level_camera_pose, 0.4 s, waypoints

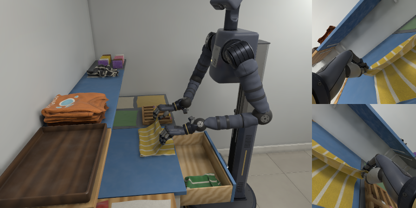R -12 670 1254, -57 82 -5, -81 -57 -13, 0, tips 14 47 122, 17 57 125, 4 54 124, -13 50 122, -27 52 109. L 21 670 1002, -57 82 -5, 82 57 0, 0, tips 13 -46 124, 22 -52 126, 4 -51 126, -13 -47 121, -27 -49 109. Base. Camera 1556, -1 41 91, 100 2 0
R497668564443582495419443487000t500500500i500500500m500500500r500500500l500500500 L505668501443582495582557500000t500500500i500500500m500500500r500500500l500500500 B500500500

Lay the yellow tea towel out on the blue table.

R506677565436576494424435490000t505523488i502481492m501493497 L515677502436576495576565502000t506469484i496520491m501510494
